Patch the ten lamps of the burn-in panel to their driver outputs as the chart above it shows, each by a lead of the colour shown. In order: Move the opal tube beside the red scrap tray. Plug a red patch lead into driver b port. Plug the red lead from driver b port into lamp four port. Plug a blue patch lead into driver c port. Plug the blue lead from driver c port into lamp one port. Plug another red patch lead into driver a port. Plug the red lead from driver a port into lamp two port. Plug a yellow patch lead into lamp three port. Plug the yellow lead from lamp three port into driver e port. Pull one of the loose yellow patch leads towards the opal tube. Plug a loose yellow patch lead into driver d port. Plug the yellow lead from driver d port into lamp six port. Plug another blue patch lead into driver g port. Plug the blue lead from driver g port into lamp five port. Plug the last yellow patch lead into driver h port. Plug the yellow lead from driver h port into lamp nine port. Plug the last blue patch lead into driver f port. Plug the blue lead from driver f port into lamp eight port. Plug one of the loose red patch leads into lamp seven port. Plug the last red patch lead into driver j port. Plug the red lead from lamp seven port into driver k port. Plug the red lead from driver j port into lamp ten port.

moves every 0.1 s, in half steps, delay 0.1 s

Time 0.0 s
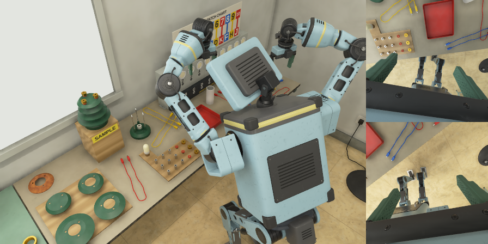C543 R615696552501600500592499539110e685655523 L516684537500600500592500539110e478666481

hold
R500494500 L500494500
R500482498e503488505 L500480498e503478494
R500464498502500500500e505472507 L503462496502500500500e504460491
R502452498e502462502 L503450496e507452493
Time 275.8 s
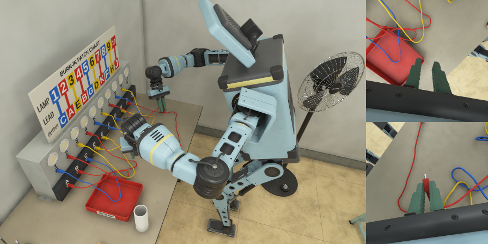C542 R487733532526587457414501450010e535684599 L465705425494597524597500526022e530658366

R479494532499554501500e531502546
R479496532500556500500e533500545
R478494534499556499500e531498541
R478496534499556499500
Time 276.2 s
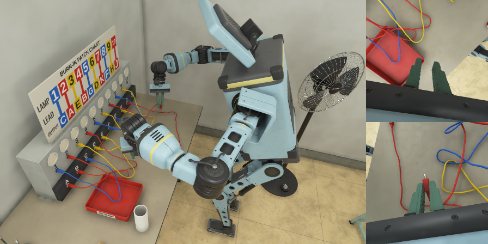C542 R482732539505587451401500490010e542684609 L465705425494597524597500526022e530658366

R480494535500556500500
R480494535500554500500
R478494537500554500500
R477496538500556500500
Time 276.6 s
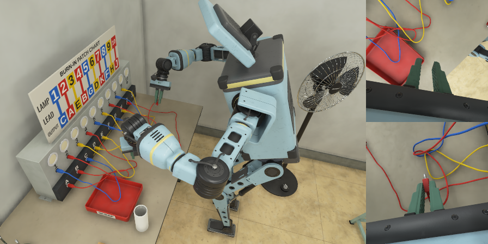C542 R478731547485587453405500532010e548684617 L465705425494597524597500526022e530658366

R477498538500556500500
R475500537500556500500
R475502537500556500500
R473504537500556500500e506498505
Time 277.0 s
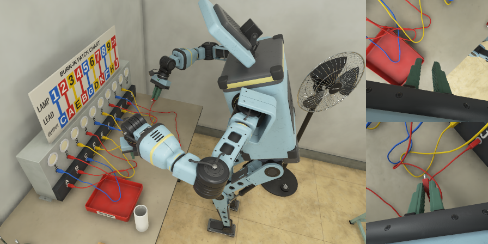C542 R472731555466587463427500568010e552683621 L465705425494597524596500526022e530658366

R471508536500556500500e500496500
R468510536500556500500
R467514535500554500500
R467520532500554500500
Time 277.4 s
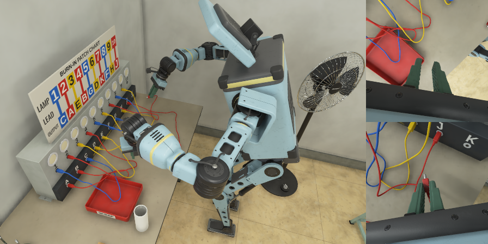C542 R465732563454587481462500592010e552683620 L465705425494597524597500526022e530658366

R465522531501556501500
R465526528501556501500
R463530524500554500500
R464530519500548500500
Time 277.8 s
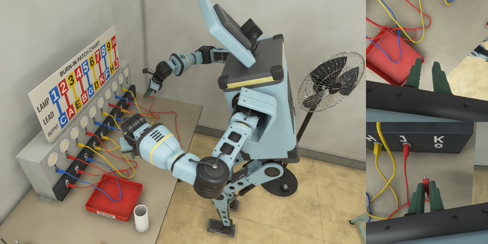C542 R458737569450586499498500600010e548687615 L465705425494597524596500526022e530658366

R468528515500540500500
R472524513501524501500e478504470
R476520509501510501500
R486510504
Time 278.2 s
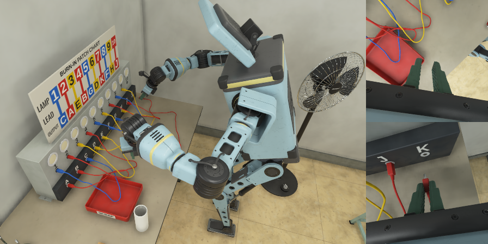C542 R450744572452586514527499596010e542690606 L465705425494597524597500526022e529658366

hold
R500500500
hold
R499500501
R492498509497498497500
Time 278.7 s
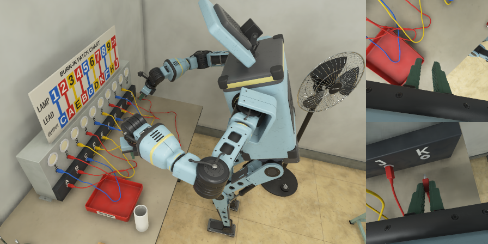C542 R449745573451586515528499596010e541690605 L465705425494597524597500526022e530658366

R485498516497498495500
R480498517498498496500
R479498511
R482498508500498500500
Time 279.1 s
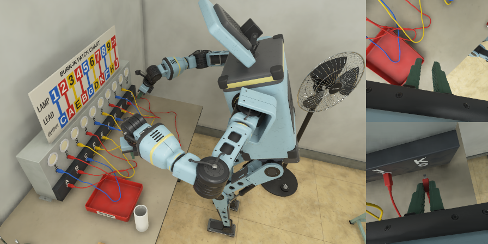C542 R446744575454588512527500596010e540689603 L465705425494597524596500526022e530658366

R483500507
R485500505
R485498505
R485498505
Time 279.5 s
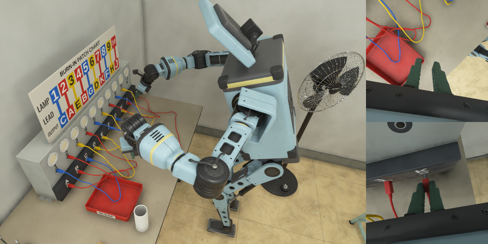C542 R443744577454588512526500597010e538688601 L465705425494597524596500526022e530658366

R485500505
R483500507
R483500507
R485500505
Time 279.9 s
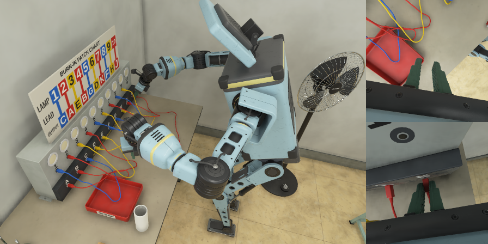C542 R440744577455588512526500597010e537688598 L465705425494597524597500526022e530658366

hold
hold
R499500501
R504500501
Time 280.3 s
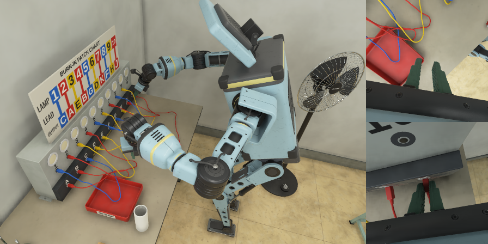C542 R440744578455588512526500597010e536687598 L465705425494597524597500526022e530658366

R506500500
hold
hold
R501498499500500500500
hold
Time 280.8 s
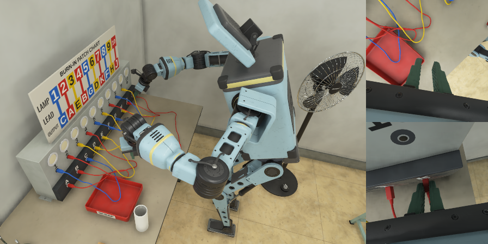C542 R440744578453588512526500597010e537688599 L465705425494597524597500526022e529658366

hold
R503498500
R500500500
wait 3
R500500500500500500514
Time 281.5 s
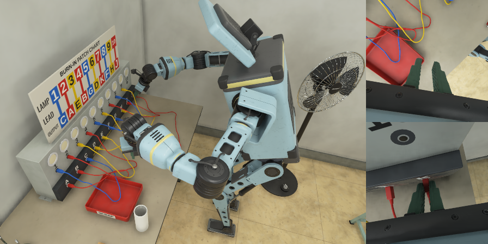C542 R440744578453588512526500597010e537688599 L465705425494597524597500526022e530658366

R500500500500500500511
hold
hold
R506496500
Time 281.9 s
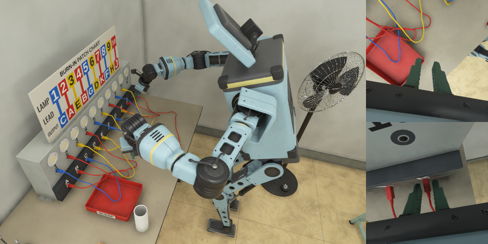C542 R440744578453588512526500597021e537688599 L465705425494597524597500526022e530658366

R524482494
R543464487501498499500
R561446479501488499500
R572434470499476499500
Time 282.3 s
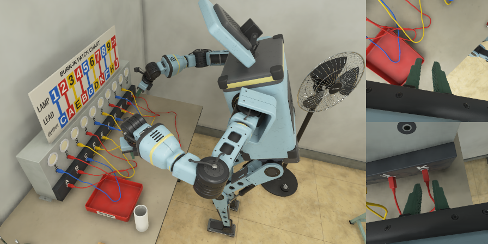C542 R446739575453588512524500597021e539687604 L465705425494597524597500526022e530658366

R575440460499466499500e538478557
R572454446500460500500
R565474429500454500500
R556490419500452500500
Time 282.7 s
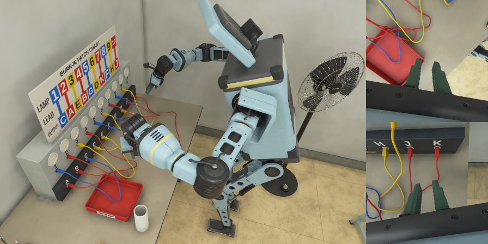C542 R463727566451587499497500600021e547684615 L465705425494597524597500526022e530658366

R549502415500452500500
R546508415499450499500
R546512415499450499500
R544512416500450500500e489502488
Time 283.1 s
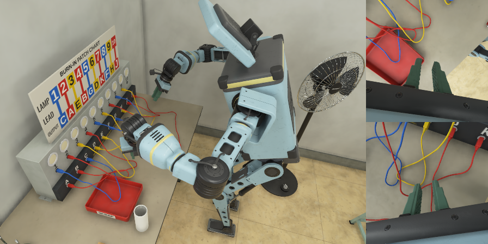C542 R474727548455587481461500592021e549685616 L465705425494597524596500526022e530658366

R543512418500450500500
R542510419500450500500
R545514419499450499500
R546512418497450500500
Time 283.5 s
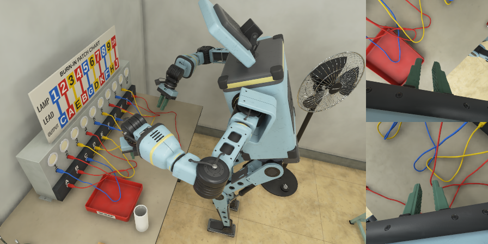C542 R484730530466587466429500571021e546686613 L465705425494597524597500526022e530658366

R546512418499450501500
R546512418500452500500
R547512416500452500500
R549514415500454500500e470504452
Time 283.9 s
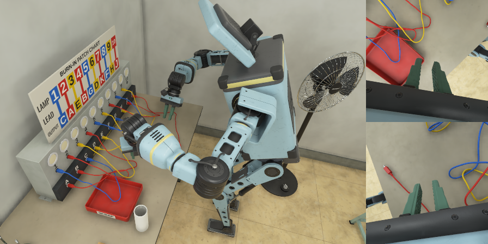C542 R494733511481587455408500540021e541689606 L465705425494597524597500526022e529658366

R550516413499456499500e470504447
R551520415499458499500
R545528425500464500500
R535534443500474500500
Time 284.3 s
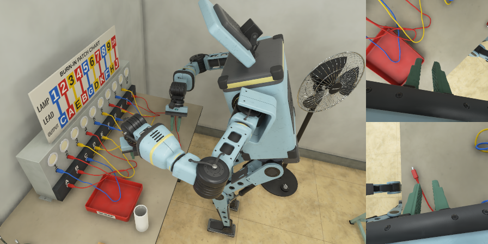C542 R504736495495587451401501511021e535691594 L465705425494597524596500526022e529658366

R519534466500486500500
R508530485499494501500
R503518497
hold
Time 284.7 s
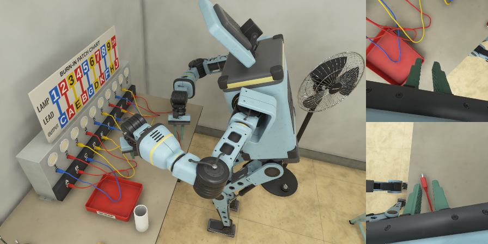C542 R510743486502587450400500497021e534695586 L465705425494597524597500526022e529658366

hold
R501502499
R507514493500498500500
R511528488500494500500
R509534490500494500500
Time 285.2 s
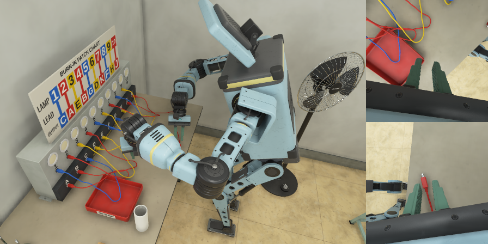C542 R510745486502587450400500497021e535696586 L465705425494597524597500526022e530658366

R507534493500494500500
R503526497
R501516499
R500508500
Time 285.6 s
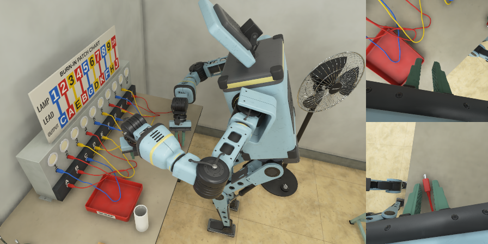C542 R512752484504587450400500492021e536700584 L465705425494597524596500526022e530658366

hold
hold
hold
R500500500500500500478
hold
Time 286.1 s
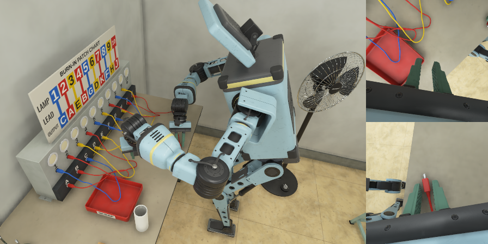C542 R512753484504587450400500493021e536700584 L465705425494597524597500526022e530658366

hold
hold
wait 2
R499476501500502500500
R495448506500508500500
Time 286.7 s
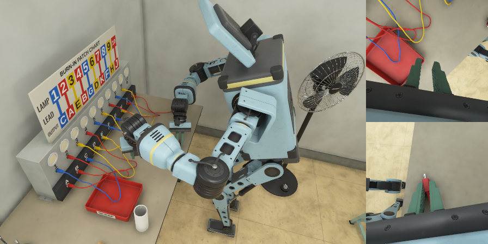C542 R512753484504587450400500493010e536700584 L465705425494597524597500526022e530658366

R483428522500522500500e492462527
R470424543500534500500
R456436562499540499500
R448458574499542499500
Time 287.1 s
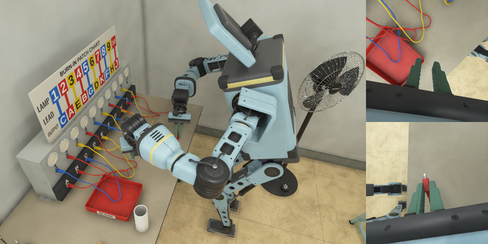C542 R509741488498587450400500505010e535693590 L465705425494597524597500526022e530658366

R444472579500546500500
R447480578500548500500
R447484578500548500500
R448484577500548500500
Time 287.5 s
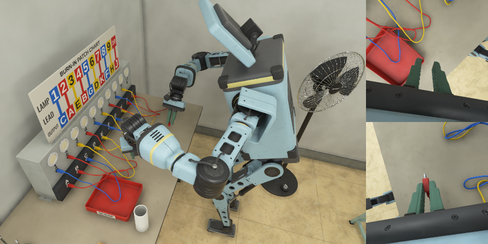C542 R496732506479586454409501542010e539690601 L465705425494597524597500526022e530658366

R449484575501548501500e513486530
R449484575501548501500e512484526
R449484575500550500500
R449484575500550500500
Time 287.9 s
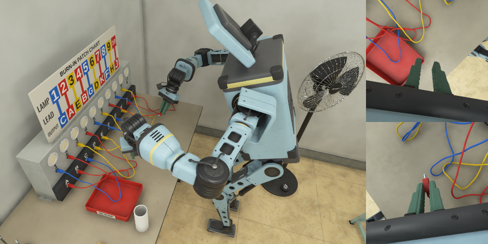C542 R484728523464587465430500572010e543687608 L465705425494597524597500526022e530658366

R451486577500548500500
R452484578501548501500
R451484580501550501500
R451484580500548500500
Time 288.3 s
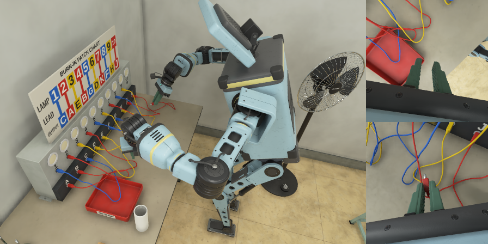C542 R474725537455586478458500591010e544686611 L465705425494597524596500526022e530658366

R451484582500548500500e496482504
R450482584500546500500
R443484583500544500500
R438490579501542501500
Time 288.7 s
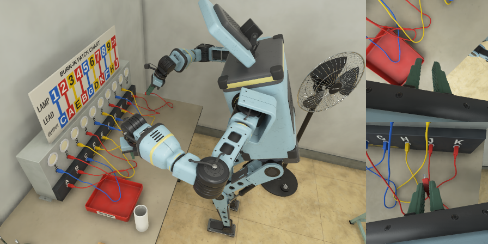C542 R462721558450587499498500600010e544683612 L465705425494597524596500526022e530658366

R436496566501536501500
R441502549501528501500
R452506530501516501500
R466508515
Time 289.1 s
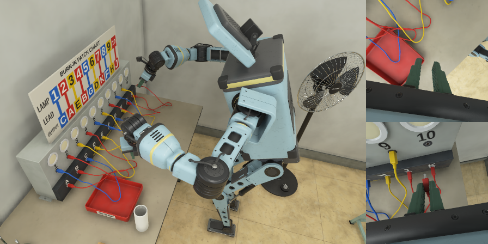C542 R448720572451586513525500597010e539681607 L465705425494597524596500526022e529658366

R481504507
R493500502500500500500
hold
hold
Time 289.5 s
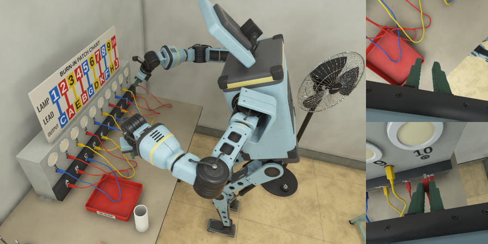C542 R443721574452586514528500596010e537680603 L465705425494597524597500526022e529658366

R493500507500498500500
R485500516499496499500
R480498517
R480498514500498500500
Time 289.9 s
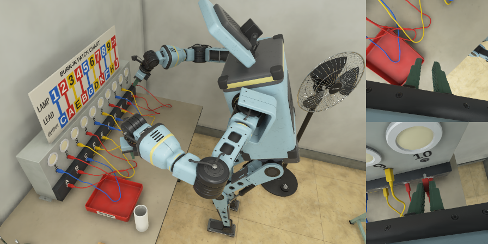C542 R441721576452587513527500596010e536680603 L465705425494597524597500526022e530658366

R481500510e492488491
R485500505
R486500504
R485500505
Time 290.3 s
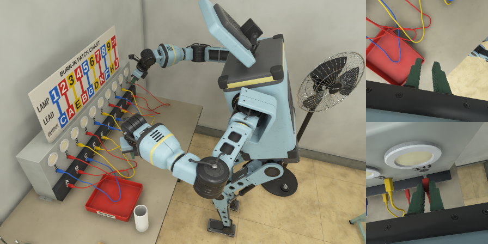C542 R437721578452587513526500597010e535678601 L465705425494597524596500526022e530658366

R485498505
R483498504
R483498504
R482500505
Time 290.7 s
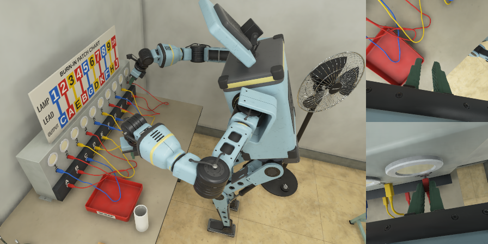C542 R435721579453587513526500597010e533677598 L465705425494597524597500526022e530658366

hold
hold
hold
hold
R497500500
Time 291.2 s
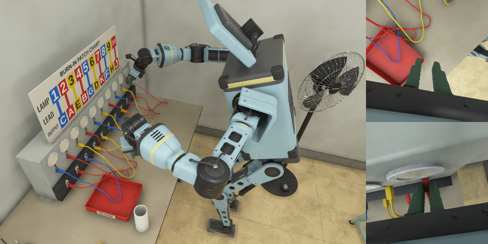C542 R434721579453587513526500597010e532677597 L465705425494597524597500526022e530658366

R501500499
R503500497
hold
hold
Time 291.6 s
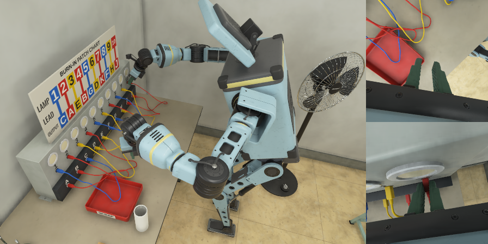C542 R434721579452587513526500597010e533677598 L465705425494597524597500526022e529658366

R501498499500500500514 L503506479500506500540
R505496497500500500511 L506514454499512499540
R522482493 L508520427499520499540
R542466492499498499500 L510524410499528499528
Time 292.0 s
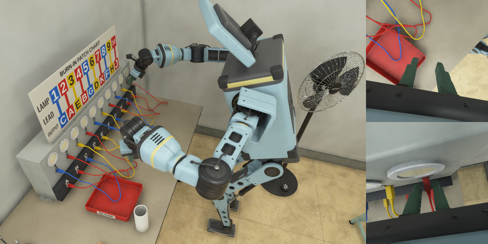C542 R434721579452587513526500597022e533677598 L465706422495597524597500523035e532658365

R569454494500492497500 L512526404497534500500
R591450506500484494500e552486578 L512526404499536501500
R601464531498476493500 L511526403499536501500
R604480554498470490500 L510526407497534500500
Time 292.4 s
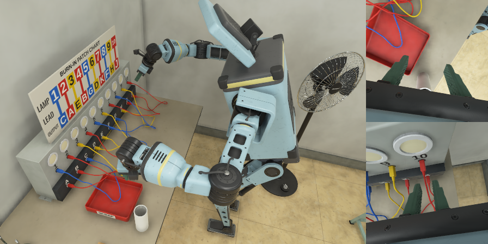C542 R448712578452587510520499598021e541676611 L468712399501597523600500498070e540660362

R603492564498466487500 L509522417497530500500
R601494567499464489500 L507518429497522500500
R599494569499464489500 L505514446499514501500
R599494569501462487500e596482555 L505510464499510501500
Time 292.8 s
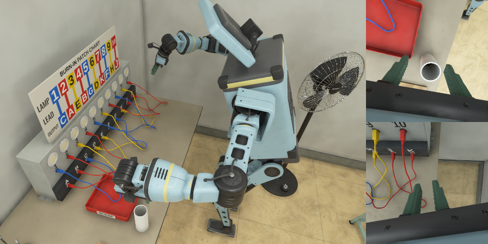C542 R470708592457590499496499600021e560675629 L470717381506598521597499476070e543660361

R599494569502460489500e595478547 L502506483
R599496569502460489500e594480538
R599496569502462489500e591480530
R601494570504464490500e594476524
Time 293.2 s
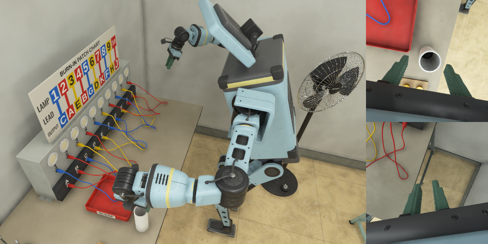C542 R492707607467594489467499594021e581671640 L471719376506598520596500472070e544660360

R602494572504464490500
R599494572505466491500
R588494564504474493500
R574496552502480494500
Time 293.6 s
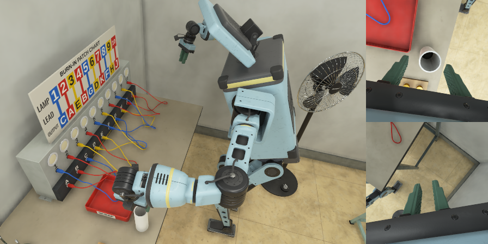C542 R511706620476596485446500584021e601666644 L471719376506598520596500472070e544660360

R553496539503486497500
R536498526503492497500
R518498513
hold
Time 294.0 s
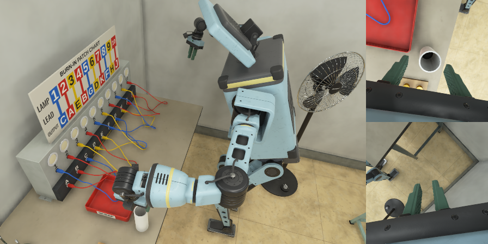C542 R526705631481597484434500576021e613663644 L471718376506598520596500472070e544660360

hold
hold
L506516505
L515536510
